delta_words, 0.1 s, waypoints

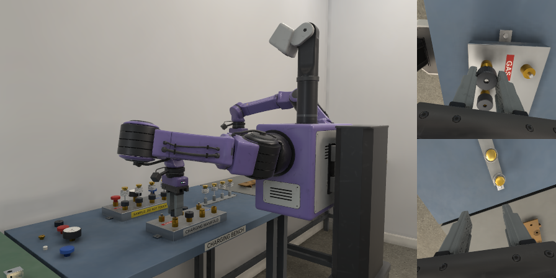R 153 167 1578, 0 100 0, -63 0 78, 50. L -115 317 1051, 0 100 0, -66 0 75, 31. Base. Camera 405, 0 6 100, 100 0 0

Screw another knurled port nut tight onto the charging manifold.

R right 0 L down 2 tipaway 0 close 10 B500500500
